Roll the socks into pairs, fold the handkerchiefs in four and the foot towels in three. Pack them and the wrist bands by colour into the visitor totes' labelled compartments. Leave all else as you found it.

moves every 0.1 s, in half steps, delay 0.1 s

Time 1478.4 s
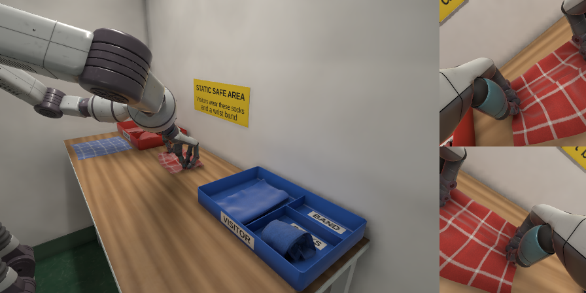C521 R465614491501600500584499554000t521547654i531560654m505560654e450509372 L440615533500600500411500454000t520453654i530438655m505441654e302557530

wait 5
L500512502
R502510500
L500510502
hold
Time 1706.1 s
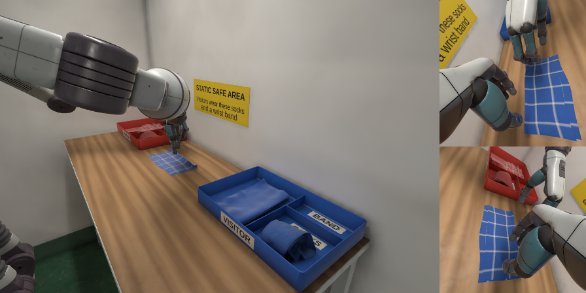C521 R451594489503600498476503597044t521526653i530590655m505590654e447512357 L444594530496600500415496553044t521474653i530410655m505410655e316550532

R476506501504472500500 L504506484496528500500
R474508501502472500500 L504506484496528500500
R475508505502472498500 L506508483496528500500
R474510511502474498500 L508510481498526500500
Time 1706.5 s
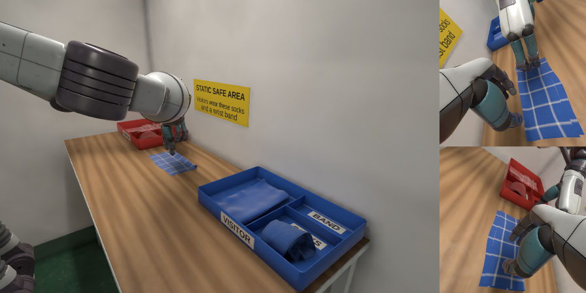C521 R446596490503600501456501590044t521526653i530590655m505590654e446515359 L445596526497600499428499569044t521474653i530410655m505410655e321549530

R471520523502478500500 L518518470498522500500
R466530534502482502500e493520543 L523528460498518500500
R463538542500486502500 L528538455498514500500
R466540544500490500500 L529542457500512498500
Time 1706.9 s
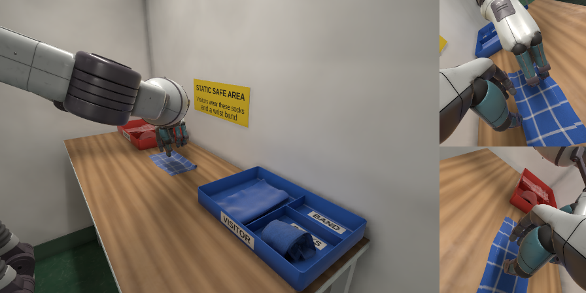C521 R440601496502600503444499583044t521526653i530590655m505590654e445519367 L449601519497600498438500579044t521474653i530410655m505410655e328549525

R474544533500494500500 L522546466500508498500
R486546518500496498500 L511548479500504500500
R495540507 L503540490
R500532504 L500532496
